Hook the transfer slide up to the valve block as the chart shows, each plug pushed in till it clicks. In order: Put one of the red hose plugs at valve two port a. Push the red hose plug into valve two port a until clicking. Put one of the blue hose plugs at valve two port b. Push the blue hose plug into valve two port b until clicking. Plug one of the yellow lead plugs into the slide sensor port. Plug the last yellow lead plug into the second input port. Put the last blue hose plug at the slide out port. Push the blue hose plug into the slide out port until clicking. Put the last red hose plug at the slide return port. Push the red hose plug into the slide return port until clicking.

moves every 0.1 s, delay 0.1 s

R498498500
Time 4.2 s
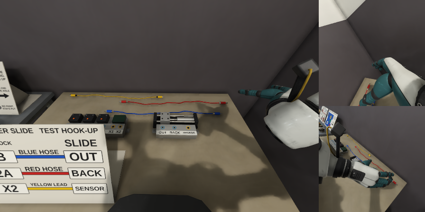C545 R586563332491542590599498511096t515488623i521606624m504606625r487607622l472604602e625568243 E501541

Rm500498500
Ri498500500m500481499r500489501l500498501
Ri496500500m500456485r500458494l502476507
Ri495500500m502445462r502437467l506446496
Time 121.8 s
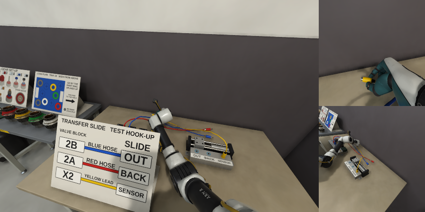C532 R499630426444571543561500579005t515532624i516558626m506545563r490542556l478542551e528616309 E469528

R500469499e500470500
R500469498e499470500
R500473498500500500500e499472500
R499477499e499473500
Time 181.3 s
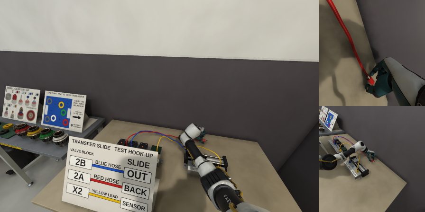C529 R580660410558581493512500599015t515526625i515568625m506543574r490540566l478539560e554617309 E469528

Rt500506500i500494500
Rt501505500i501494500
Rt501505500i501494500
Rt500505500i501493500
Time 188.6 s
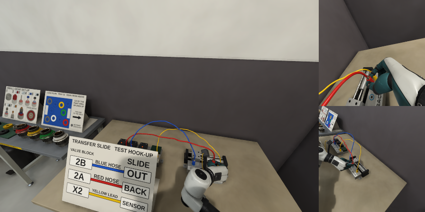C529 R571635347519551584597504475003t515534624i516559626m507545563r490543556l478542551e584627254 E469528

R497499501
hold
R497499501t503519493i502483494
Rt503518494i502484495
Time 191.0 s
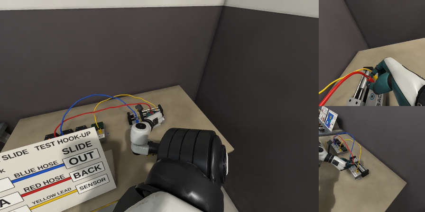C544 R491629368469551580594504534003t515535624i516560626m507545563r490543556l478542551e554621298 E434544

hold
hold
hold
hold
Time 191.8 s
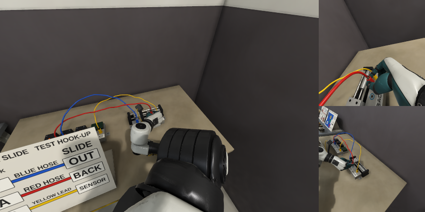C544 R491629368469551580594504534003t515535624i516560626m507545563r490543556l478542551e554621298 E434544

hold
hold
hold
hold
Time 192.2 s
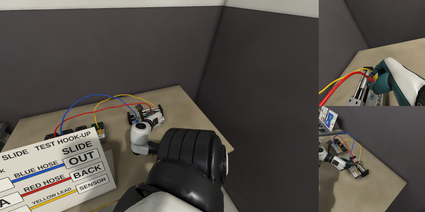C544 R491629368469551580594504534003t515535624i516560626m507545563r490543556l478542551e554621298 E434544

hold
hold
hold
hold
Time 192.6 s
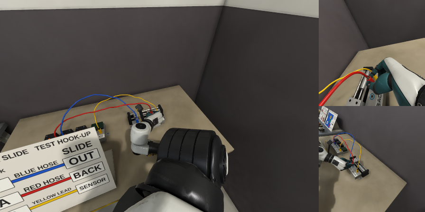C544 R491629368469551580594504534003t515535624i516560626m507545563r490543556l478542551e554621298 E434544

hold
hold
hold
hold
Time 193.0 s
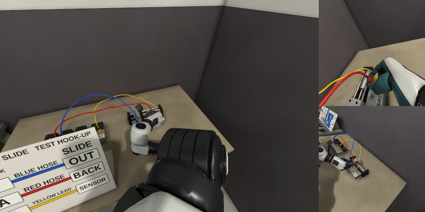C544 R491629368469551580594504534003t515535624i516560626m507545563r490543556l478542551e554621298 E434544

hold
Rt504516495i502483494
hold
hold
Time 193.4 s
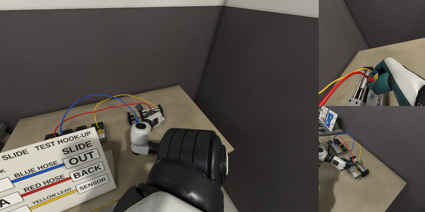C544 R491629368469551580594504534003t516535624i515560626m507545563r490543556l478542551e554621298 E434544

hold
hold
hold
hold
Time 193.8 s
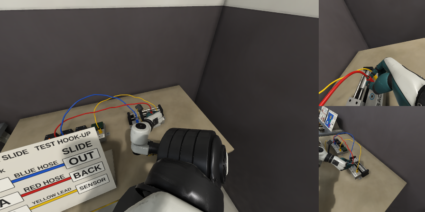C544 R491629368469551580594504534003t517535625i515560626m507545563r490543556l478542551e554621298 E434544

hold
hold
hold
Rt501516494
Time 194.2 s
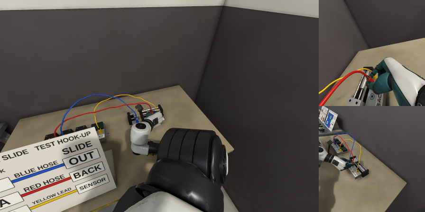C544 R491629368469551580594504534003t517535625i515560626m507545563r490543556l478542551e554621298 E434544

hold
hold
hold
hold
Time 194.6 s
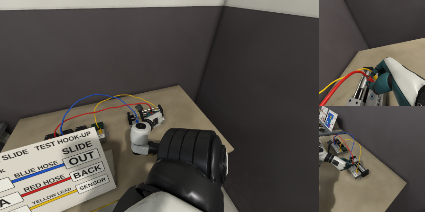C544 R491629368469551580594504534003t516535624i515560626m507545563r490543556l478542551e554621298 E434544

hold
R493504500502502502500
R487510501504504503500
R483514501506506504500
R483514501506505504500
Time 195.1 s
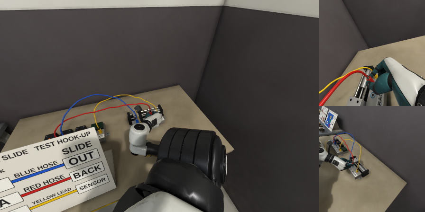C544 R488632369471548583595505531003t516535624i515560626m507545563r490543556l478542551e546627292 E434544

R485514501504503503500
R488514501t501516495i503482493
R493510500
R497505500
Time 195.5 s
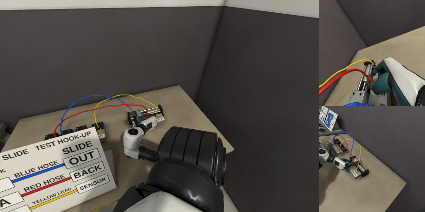C544 R483638370473543586596507527003t516534624i515559626m507545563r490543556l478542551e540631288 E434544

R499503499
R500503499
R500503499
R499502499
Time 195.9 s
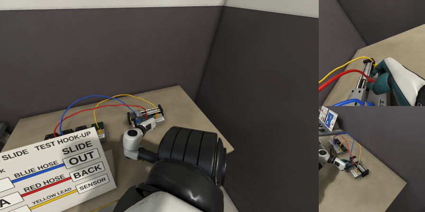C544 R483639370473543586596507527003t516534625i516559626m507545563r490543556l478542551e540631287 E434544

R499502499t501519493i503482493
R499503499t501518494i503484494
Rt501521492i503481492
Rt502524491i504478491
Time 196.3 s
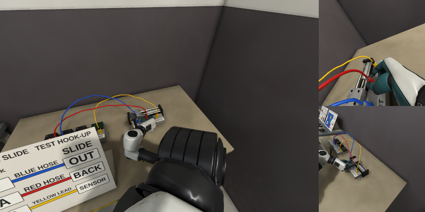C544 R483640370472543586596507527003t516534625i516559626m507545563r490543556l478542551e540631287 E434544

R499501500t502527489i505475489
Rt503530487i506472486
Rt503533485i506469484
R499502500t503534484i507468483
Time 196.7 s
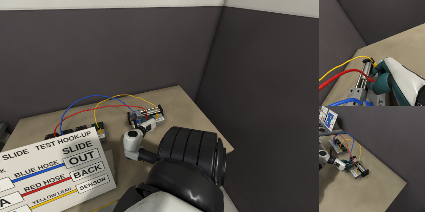C544 R483640370472543586596507527002t516534624i516559626m507545563r490543556l478542551e540631287 E434544

R499504500
R500505500
R500507500
R499505500
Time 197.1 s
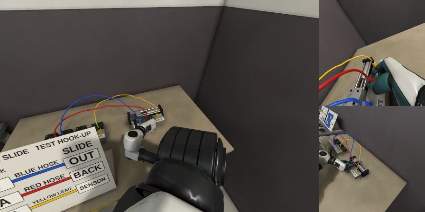C544 R483641370472543586596507527002t516534624i516558625m507545563r490543556l478542551e540631287 E434544

R499506500
R499505500499500500500
hold
R499503500
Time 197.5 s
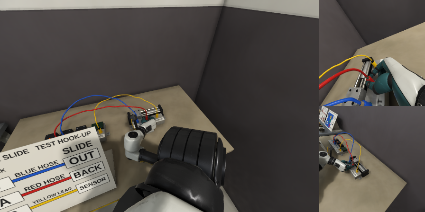C544 R483642370472542586596507527002t517534624i516559625m507545563r490543556l478542551e540631287 E434544

R498500499
R498499499
hold
hold
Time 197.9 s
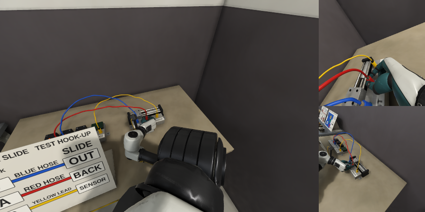C544 R483642370472543586596507527002t516535624i516559626m507545563r490543556l478542551e540631287 E434544

hold
R499499499t501518494i503483494
Rt501500500i500499500
R499497499t500498500i500502500
R498495499t500496500i499504500
R498492499t499495499i499505499m500500502r500499502l500499501
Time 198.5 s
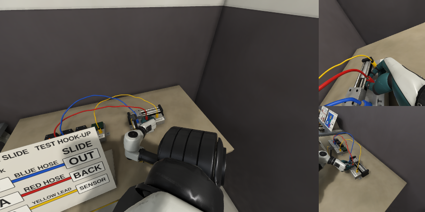C544 R483641369472543586596507527007t516531625i515562626m507545563r490543556l478542551e540631286 E434544

R499490499t500499500i500501500r500500503l500500502
R499490499m500499507r500500504l501498505
R499492500t499502500m500499504r500500504l500499503
R499495500m500498505r500500503l501498505
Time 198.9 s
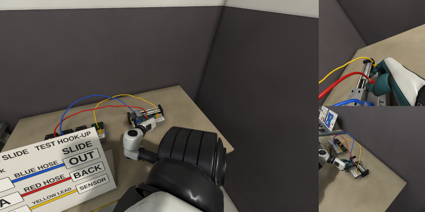C544 R483638369472543586596507527008t516530625i515563626m507544568r490543560l478540555e540631288 E434544

Rm500499504r500497504
Rr500498504l501499503
Rt500505500i500493500m499501504r500498504l500500502
Rr500500502
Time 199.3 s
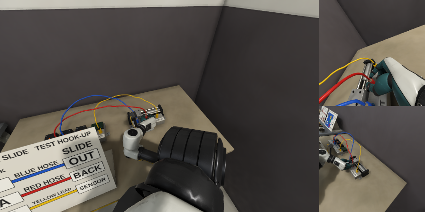C544 R483638369472543586596507527005t515532624i515561626m507543572r490540565l479539559e540630288 E434544

Rt500505500i501492499
Rt500505500i501493499
Rt500504499i501494498
Rt501511496i502488495m500500498r500500498l501500498
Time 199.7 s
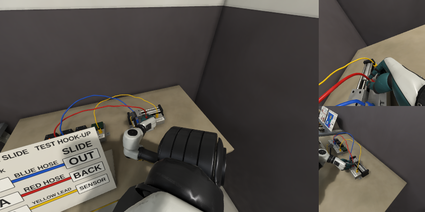C544 R483638369472543586596507527000t515535625i516556626m506543574r490540566l478539560e540630288 E434544

Rt502517493i503482492m501500497r500500497
Rt502520492i504479491r500500497l501500497
Rm500500497r500500497
R499502499t502519493m500500497r500500497l500500498
R499507499m500500497r500500497l500500498
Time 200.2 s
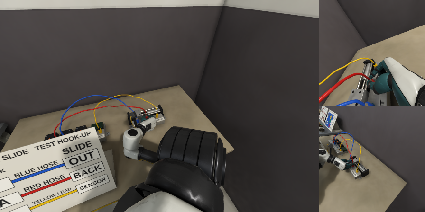C544 R483638369472543586596507527000t515536624i516555625m506543570r490540562l479539556e540630288 E434544

R499511499t502520492i504479491m500500497r500500497l500500498
R500514499t502522491i504478490m500500497r500500497l500501498
R500517500m500500497l500501498
R499520500m500500497r500501498l500501498
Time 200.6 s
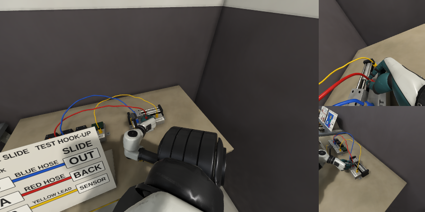C544 R483639370472541587596507528000t518536624i518554626m506544566r490540559l479540553e540631288 E434544

R498517501t500522492i503478490l500501498
R498516500
Rm500501498r499501499l500501499
R498517500
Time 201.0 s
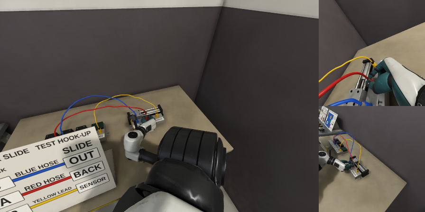C544 R482640370472540587596507528000t519536624i518554626m506544564r490541557l478541551e539631288 E434544

hold
R498515500r500502499
R498511500
R498505501
R498502501
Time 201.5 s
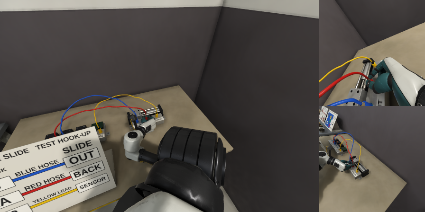C544 R482640370472540587596507528000t518536624i517554626m506545562r490543556l478542551e539631288 E434544

R498499501
R498497500
R498496500
hold
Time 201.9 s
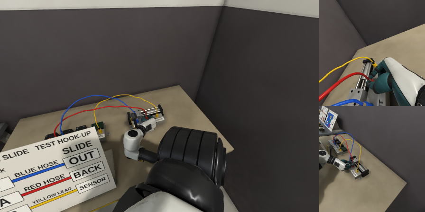C544 R483639370472543586596507527000t516536624i516555626m507545562r490543556l478542551e540630288 E434544

R498500499
hold
hold
hold
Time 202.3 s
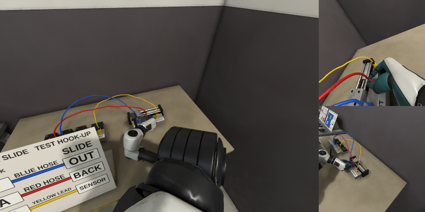C544 R483639369472543586596507527000t516537624i516555626m507545562r490543556l478542551e540631287 E434544

hold
Rt501515494i503484493m500500502r500499502l500499501
Rt500502498i500498498m500499505r500499503l501499503
Rt499494500i499508500m500499509r500498508l501497506
Rt499493500i499509500m500499506r500499505l501498507
Rt499493501i499510500
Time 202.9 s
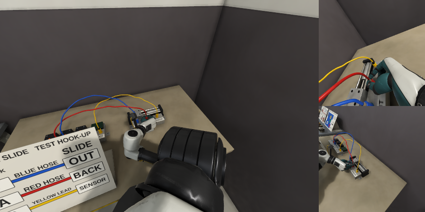C544 R483640369472543586596507527003t515533624i516559625m507543570r490541562l479539556e540631287 E434544

Rt500497500i499505500m500500502r500500502l500500502
Ri500501500l500500501
Rm500500502r500500502
R500498498m500500502
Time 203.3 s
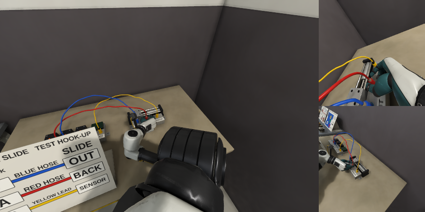C544 R483640369472543586596507527010t515529624i515565625m507543572r490541564l478539559e540631287 E434544

R501497495i500499500r500499501
R502496489r500499501
R504494483
R506492477
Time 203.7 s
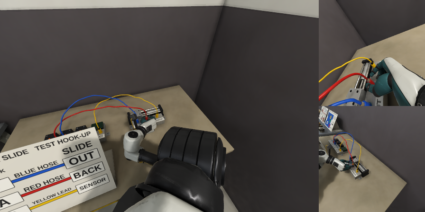C544 R484639366472543586596507527010t515529624i515565625m507543574r490540566l478539559e541631284 E434544

R508491474
R507492475
R505494480
R502496489
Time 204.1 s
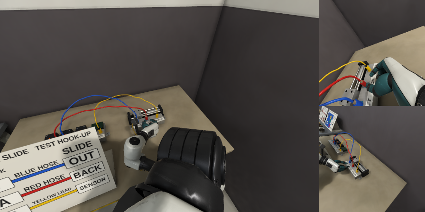C544 R487636357472543586596507527010t515529624i515565625m507543574r490540566l478539559e543631274 E434544

hold
hold
hold
R499499499
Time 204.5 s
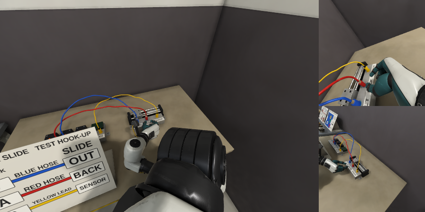C544 R487636356472543586596507527010t515529624i515565625m507543574r490540566l478539559e543631273 E434544

hold
R499499498
hold
hold
hold
